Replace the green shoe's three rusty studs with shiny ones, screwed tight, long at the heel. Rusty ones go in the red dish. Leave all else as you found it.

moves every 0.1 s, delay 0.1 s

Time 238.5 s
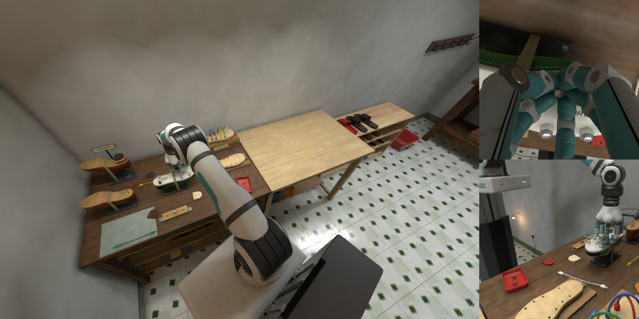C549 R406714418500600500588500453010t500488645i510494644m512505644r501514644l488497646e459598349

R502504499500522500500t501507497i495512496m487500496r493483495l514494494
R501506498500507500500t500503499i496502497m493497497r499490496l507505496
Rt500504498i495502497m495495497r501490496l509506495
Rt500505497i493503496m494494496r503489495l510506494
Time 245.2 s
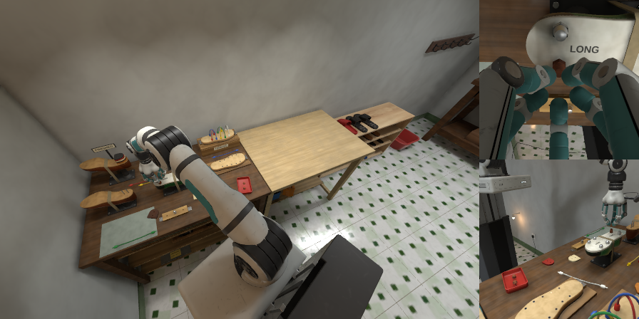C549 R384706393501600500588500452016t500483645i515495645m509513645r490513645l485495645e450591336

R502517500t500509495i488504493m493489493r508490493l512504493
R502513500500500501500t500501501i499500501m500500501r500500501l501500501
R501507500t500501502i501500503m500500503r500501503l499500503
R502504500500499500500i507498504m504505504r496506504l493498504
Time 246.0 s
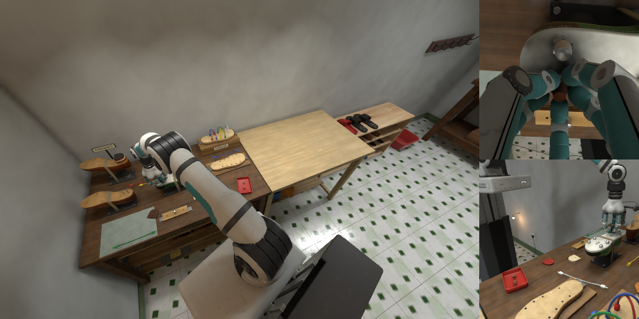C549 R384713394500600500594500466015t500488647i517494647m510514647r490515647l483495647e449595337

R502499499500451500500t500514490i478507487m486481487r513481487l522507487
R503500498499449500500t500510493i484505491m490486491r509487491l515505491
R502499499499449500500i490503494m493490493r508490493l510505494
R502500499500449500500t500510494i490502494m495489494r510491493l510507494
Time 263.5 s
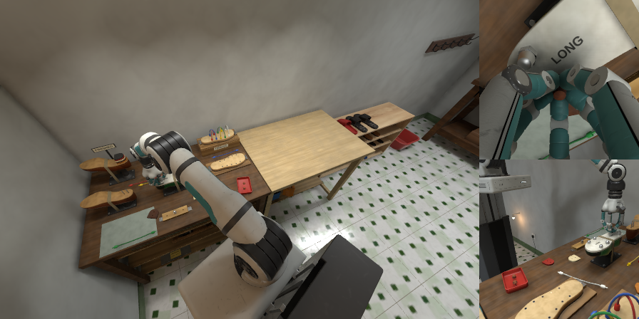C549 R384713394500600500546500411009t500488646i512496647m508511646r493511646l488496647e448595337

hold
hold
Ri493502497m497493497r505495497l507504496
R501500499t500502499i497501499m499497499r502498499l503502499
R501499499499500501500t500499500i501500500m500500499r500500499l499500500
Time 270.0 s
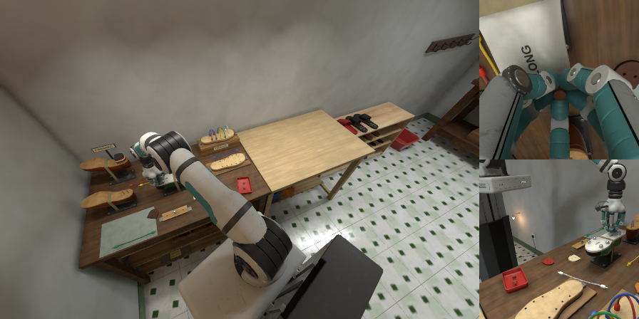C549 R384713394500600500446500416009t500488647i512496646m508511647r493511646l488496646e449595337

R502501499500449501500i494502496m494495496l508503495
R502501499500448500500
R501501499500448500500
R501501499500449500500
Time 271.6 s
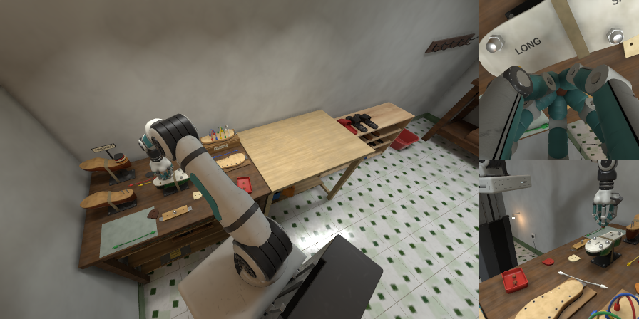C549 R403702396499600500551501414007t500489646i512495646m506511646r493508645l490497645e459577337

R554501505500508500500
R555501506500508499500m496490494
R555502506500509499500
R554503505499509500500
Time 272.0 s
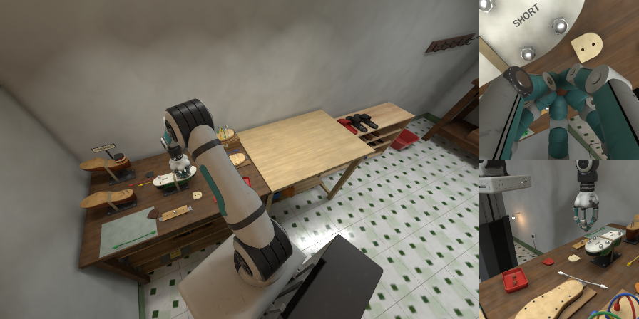C549 R427703398500600500539501408007t500489646i512495646m506511646r493509645l490497646e470569339

R553506505500509500500
R553510506500510499500i492505495m497490494r506496496l507502495
R552513505500510499500
R552513505500510500500
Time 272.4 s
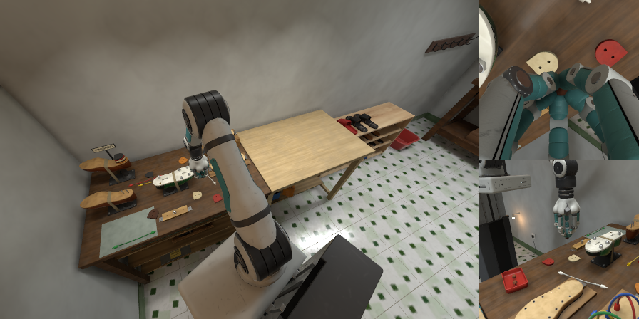C549 R450707400500600500525500403007t500489646i512495646m507511646r493509645l491497645e480566343

R552514505500511500500
R552514505500511500500
R552514505500511499500t500506496i491506494m497488494l508502496
R552514505500511499500
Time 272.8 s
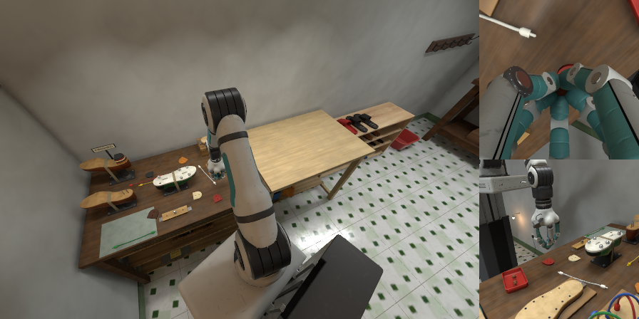C549 R473714403500600500508500400007t500489646i512495646m507511646r494509645l491497645e491567348

R551515504500511500500
R550514504501512500500m496489494r504496497l507502496
R546512505501511499500i492506495l507501496
R541510504500509499500i491507494m496488493r504495497l508502496
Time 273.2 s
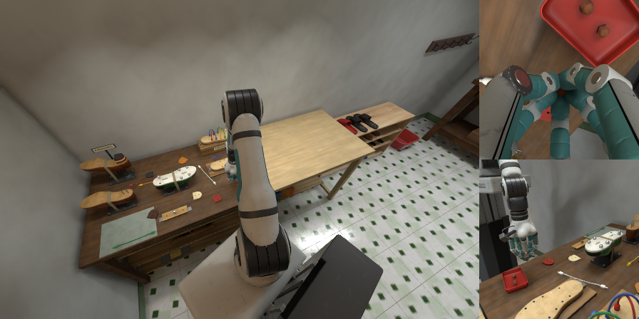C549 R494720405499600500491500400007t500489646i512495646m508511646r494510645l491498645e502570353

R531508503500507500500t500505497i492506495m496489494r503496497l507501496
R522506501500505500500
R512502500r503495497l507502496
Ri492507494
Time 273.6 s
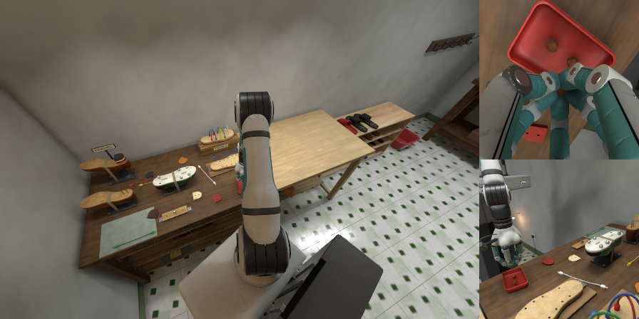C549 R505723406499600500483499401008t500489646i512495646m508511646r494510645l491498645e508573355

R500499498501500499500
R499499498
Rm497488493l507501496
R500501500r503496498
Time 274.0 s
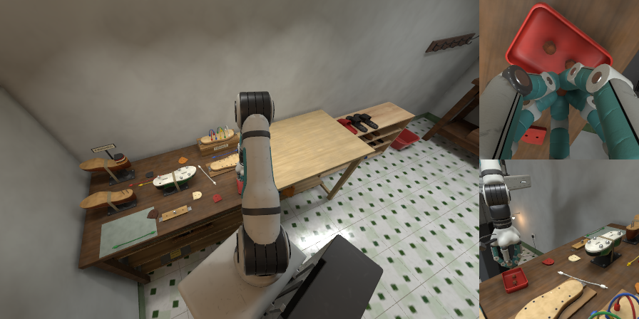C549 R505723406500600500483500401008t500489646i512495646m508511646r494510645l491497645e508572355

R500509499m496488493l507502496
R500518499
R500523499l507501496
R500524499
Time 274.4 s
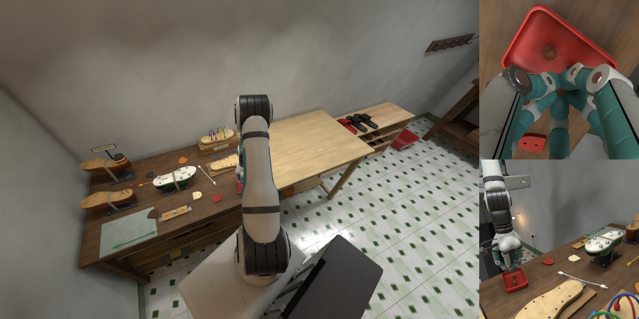C549 R504730406500600500483500401008t500489646i512495646m508511646r494510646l491498645e507578358

R500520498
R501515499t500504498i494505496m497491495r502497498l505501497
R501508499t500501499i498502498m499497498r501499499l502500499
Rt500499500i501500500m500501500r500501500l499500500
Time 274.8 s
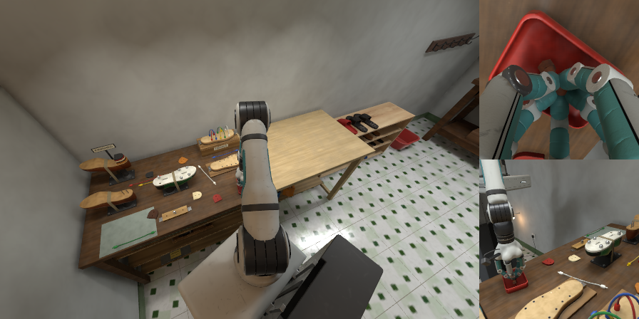C549 R505738406500600500483500401008t500488646i512495646m508511646r494510646l490497645e507583361

hold
Rt500499500m501500500r499501500l499500500
Ri501500500m501500500
Rt500497500i503499500m502502500r498502500l497499500
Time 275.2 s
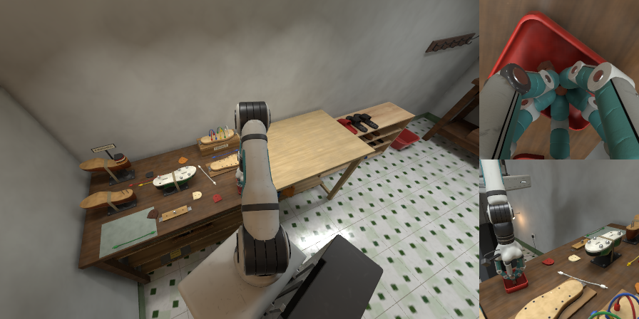C549 R505738406500600500483500401012t500487646i514495646m509512647r493511646l489497646e507583361

Rm502503500r498502500
Rt500496500m501502500r498502500l496498500
R500499499l497499500
Rt500497500
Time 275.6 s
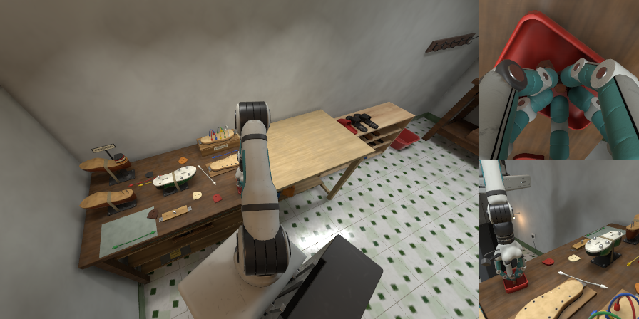C549 R505737406500600500483500401017t500484646i516494646m510514646r491513646l485496645e507583361

hold
hold
hold
Rt500499501
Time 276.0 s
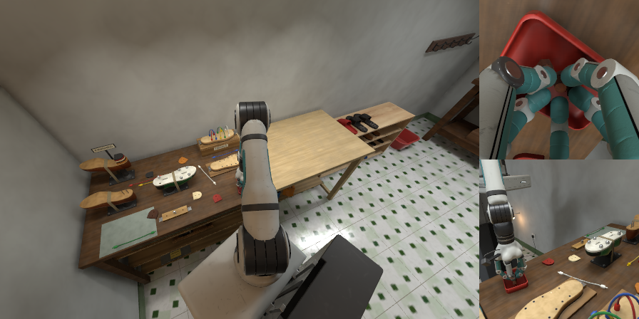C549 R505737406500600500483500401018t500482645i516494646m510514646r491514646l484495645e507583361

hold
hold
R499500499
hold
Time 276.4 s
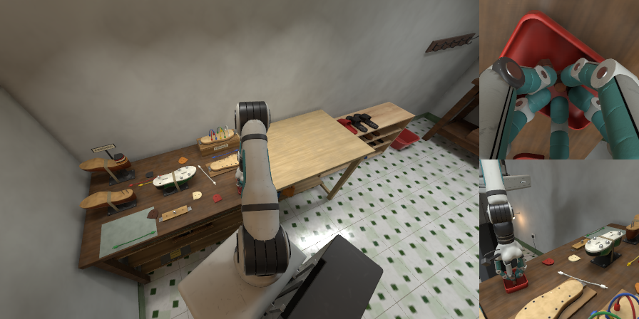C549 R504737406500600500483500401018t500483646i516494646m510514646r491514646l484495645e507583361

hold
hold
hold
R499487498t500498501m501501500r499501500
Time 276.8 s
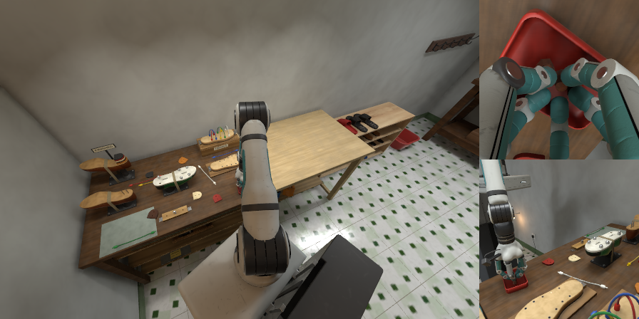C549 R504737406500600500483500401018t500483646i516494646m510514646r491514646l484495645e507583361

R495475496499499500500
R481471490500495500500i501500500l499499501
R467474483500492500500l498499501
R457483479500489500500r499501501
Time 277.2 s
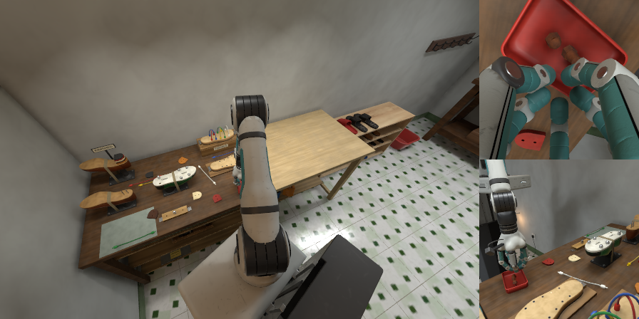C549 R496727402500600500490500401021t500481647i517494646m511515646r490515646l484495646e502574355

R452492477500488500500
R451497476500487501500
R452498476499487501500
R452499477500487500500
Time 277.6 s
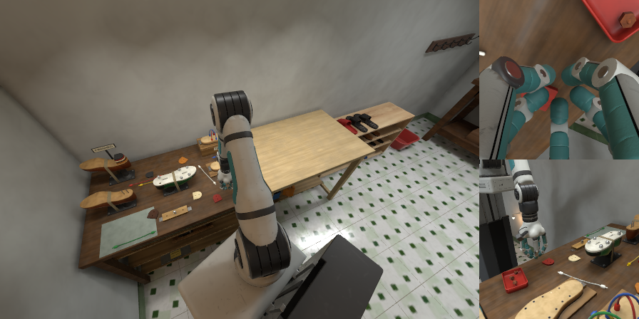C549 R475725392500600500509500400021t500481647i517494646m511515646r489515647l483495646e489570350

R452499477500487500500i501500501
R452499476500487501500l499500500
R452498476500487501500
R452498477500487501500
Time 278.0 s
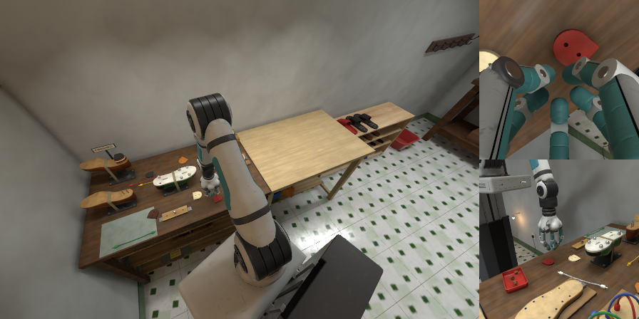C549 R453724382500600500529500404022t500481647i518494647m511515646r489515647l482494646e475570343

R452499477499487501500
R453499477499487500500
R453499477500487500500
R452499477500488501500
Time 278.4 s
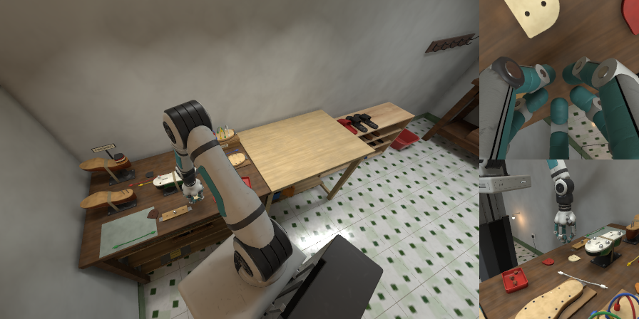C549 R431724372501600500548500412022t500481647i518494647m511515646r489515647l482494646e463571336

R453499477500489501500
R458499479500490501500
R463499482500491501500
R472499487499493501500
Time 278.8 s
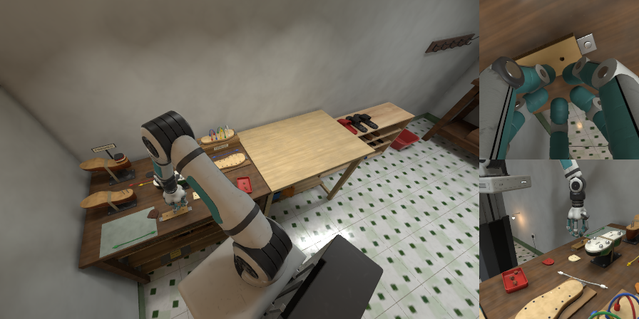C549 R412724363500600501561500421022t500481647i518494647m511515646r489515647l482494646e454575329

R481499491499495501500
R491499495
hold
R501499500500500500500
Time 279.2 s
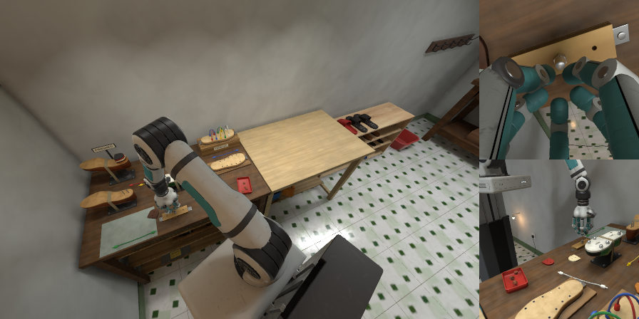C549 R406724360500600500565500424022t500481647i518494647m511515646r489515647l482494646e451576327

hold
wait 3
R502499500
R503499501
hold
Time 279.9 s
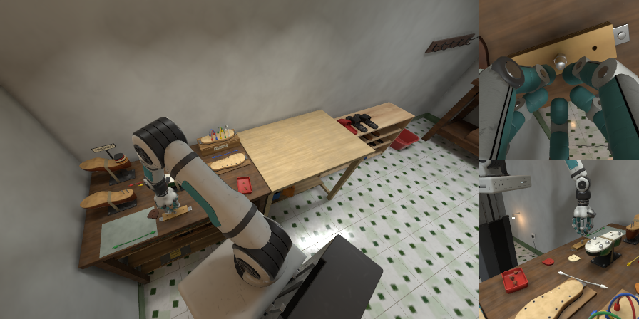C549 R406724360500600500565500424022t500481647i518494647m511515646r489515647l482494646e451576327

hold
hold
R501509499
R501519499
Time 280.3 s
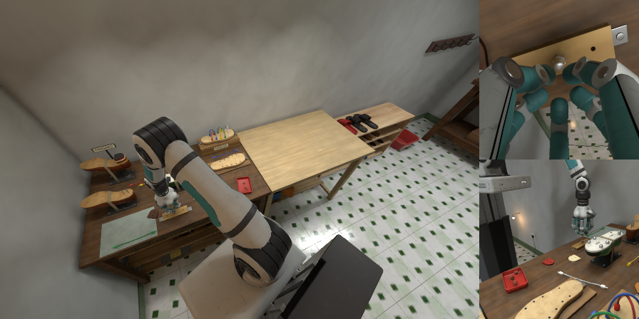C549 R406726360500600500565500424022t500481647i518494647m511515646r489515647l482494646e451577328

R501523500
R501522500
R502520500
R501515500
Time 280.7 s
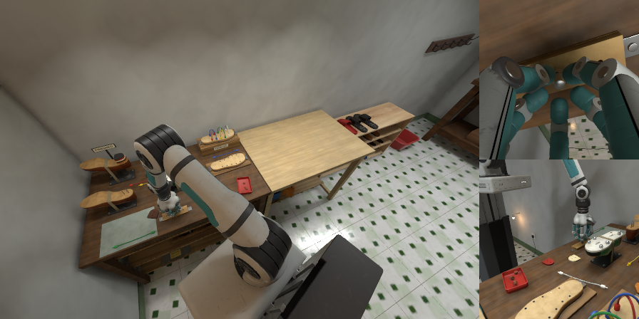C549 R407736360500600500565500424022t500481647i518494647m511515646r489515647l482494646e448585330

R501507500
hold
hold
Rt500502500i498501500m499499500r501498500l501500500
Rt500505500i495502500m497496500r503496500l504501500
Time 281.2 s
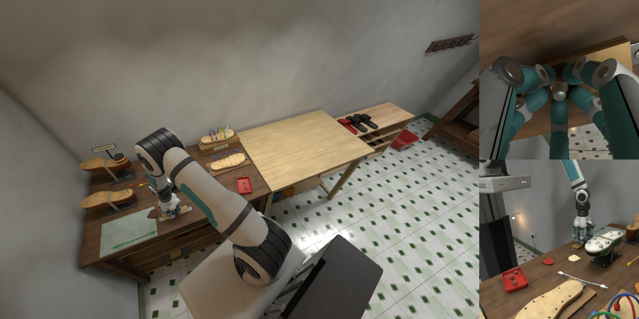C549 R407738360500600500565500424021t500481647i518494647m511515646r489515647l482494646e447587330

Rt500505500i494502500r503495500
Rt500505500i494502499m497496500r503495500l504501500
Rt500505500i494502499m497496500r503495499l505501500
Rt500501500i499501499m498497500r501499499
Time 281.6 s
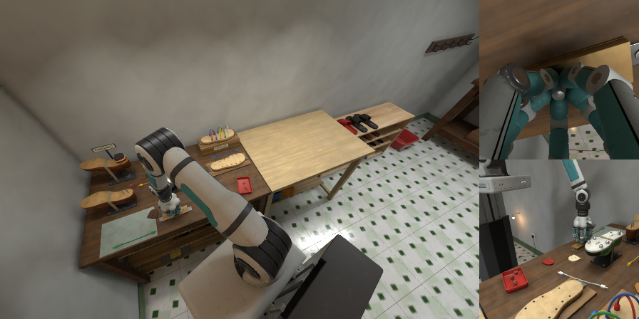C549 R406738360500600500565500424012t500486647i513496647m508511647r491511648l486495647e447586330

Rt500502499i498501499m499498499r502498499l501500500
Rt500505497i493502496m496495496r505494496l505502497
Rt500508496i490503495m495492495r507491495l507503495
Rm495493495
hold
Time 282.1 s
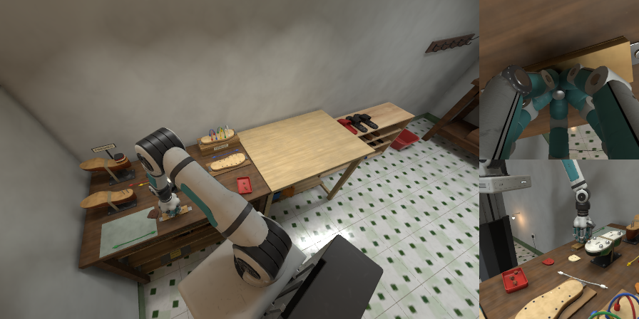C549 R406738360500600500565500424009t500487647i512496647m507510647r492510647l487496646e447586330

Ri492503496
hold
hold
R502497500
R501492500
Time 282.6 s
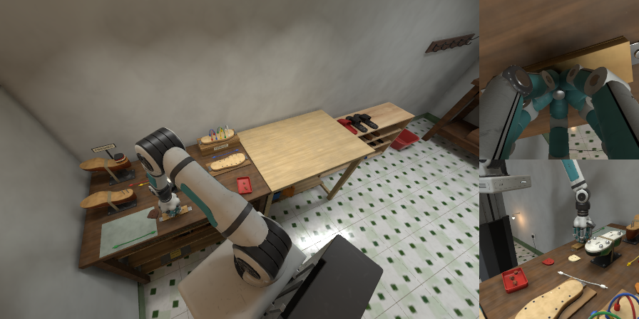C549 R407738360500600500565500424009t500488647i512496647m507510646r492510647l487496646e447586330

R501482500
R500473501
R497464507
R493459513500501500500
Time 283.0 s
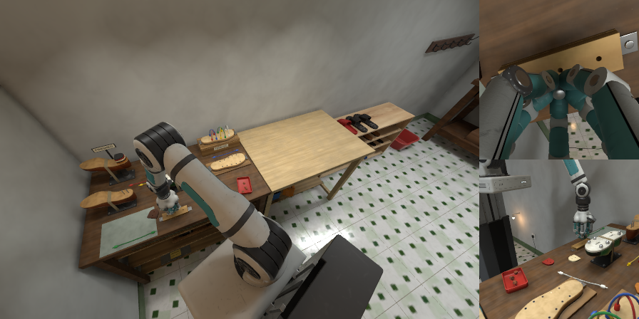C549 R406727362500600500565500424009t500488647i512496647m507510646r492510648l487496646e450578328

R488459520500502500500
R484463525500502500500
R482465528500502500500
R482467529500502500500
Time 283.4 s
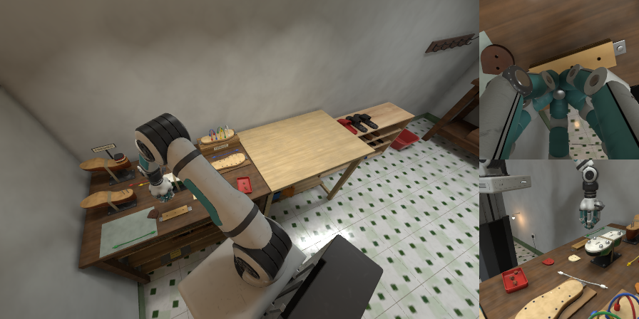C549 R399710372500600500562500422009t500488647i512496647m507510646r492510648l487496646e454573328

R480477531500503500500
R478489533
R479497532500502500500
R482501529
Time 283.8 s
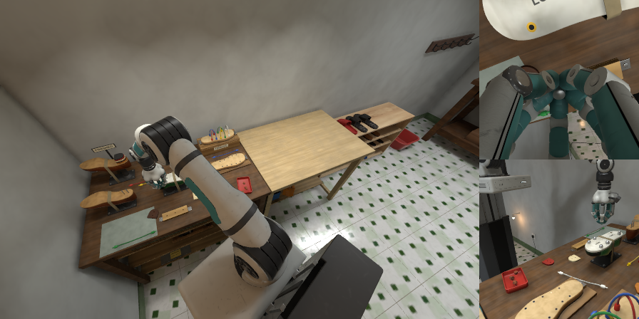C549 R389704386500600500560500420009t500488647i512496647m507510646r492510648l487496646e452581332

R487502522500501500500
R491501516
R496500508501501501500
hold
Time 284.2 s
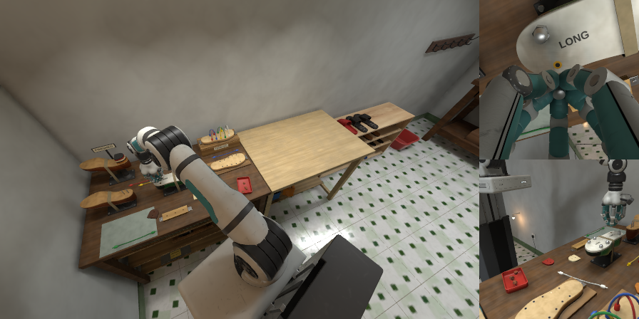C549 R384705393500600500558500419009t500488647i512496647m507510646r492510648l487496646e450590336

Rm496494496r505491494l506501496
hold
R501500500
R501506500
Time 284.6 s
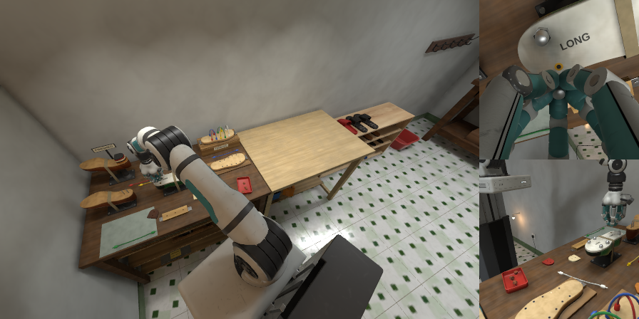C549 R384705393500600500558500419009t500487647i512496647m507510646r492510647l488495646e450589336

R501512500
R501513500
R502512500
R502509500
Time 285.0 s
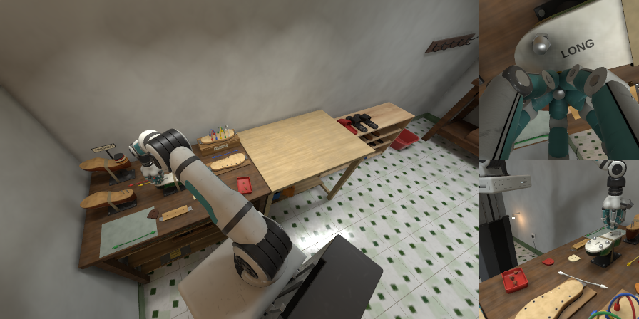C549 R384711393500600500558500419009t500487647i512496647m507510646r492510647l488495645e449593336

R502506500i492502495m497495497r506492495l506502498
hold
R501500500
hold
hold
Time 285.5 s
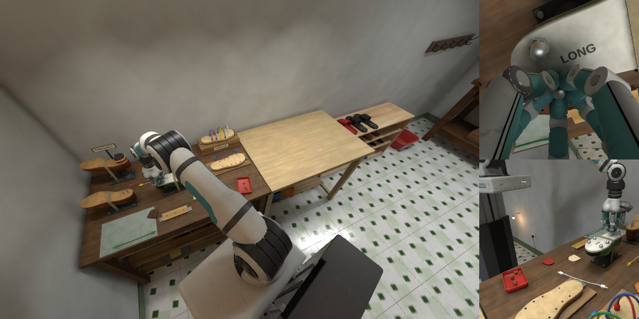C549 R384712394500600500558500419009t500488647i512496647m507510646r492510647l488496646e449594337

R501501500500522500500t500509495i488503493m494491494r509488492l509504495
R501501500500543500500t500510494i486504492m493489493r510487490l511505493
R501501500500550500500
R501501500500551500500
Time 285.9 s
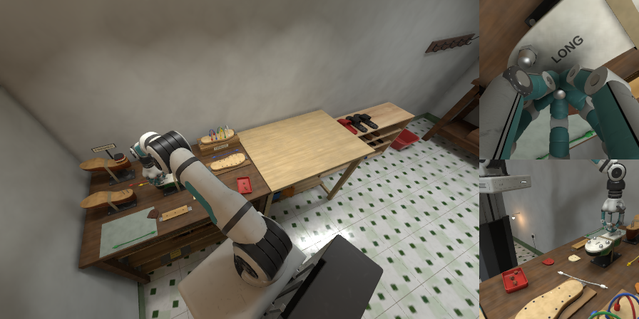C549 R384712394500600500511500401008t500489646i511496646m508510646r493510647l489497645e449595337

R501501500500552501500l510503494
R501502500500552501500
R501501500500551500500
R501501500500551500500
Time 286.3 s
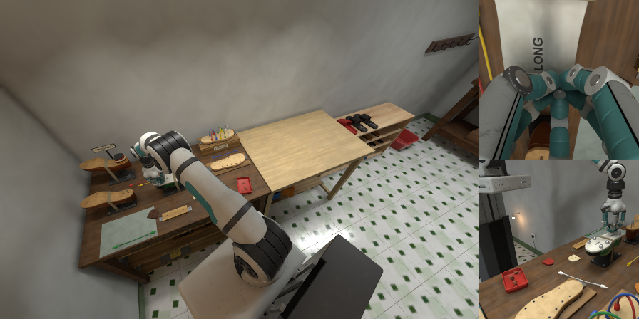C549 R384712394500600500438500422008t500488646i511496646m508510646r493510647l489496645e448595337

R501501500500552500500
R501501500500552501500
R501501500500551501500
R501501500500551500500
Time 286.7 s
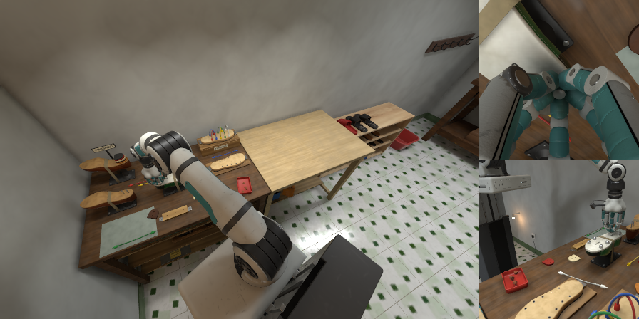C549 R384713394500600500401500488008t500488647i511496646m508509646r493510647l489496645e449595337

R501501500500552500500i486506491m491491493r508487491
R501501500500552500500
R501501500500551500500
R501501500500551501500
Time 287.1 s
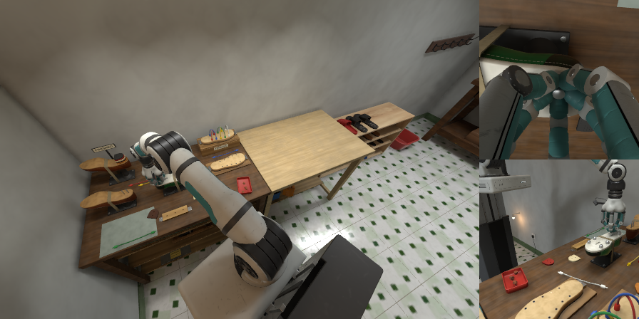C549 R384713394500600500421500561007t500488647i511496646m507509646r493509647l489496646e448595337

R501501500500552501500
R501501500500552500500
R501501500500551500500
R501501500500551500500
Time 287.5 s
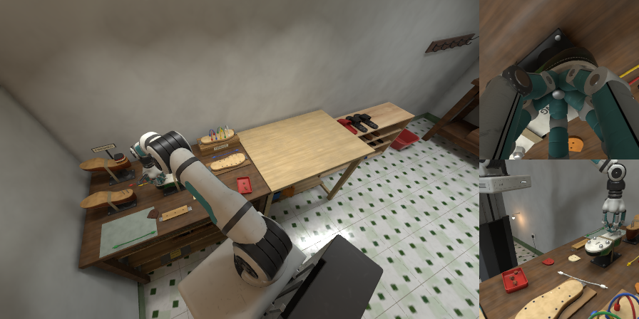C549 R384713394500600500487500599007t500488646i511496646m507509646r492509647l488496646e449595337

R501501500500552500500
R501501500500552500500
R501501500500551500500
R502501500500551500500
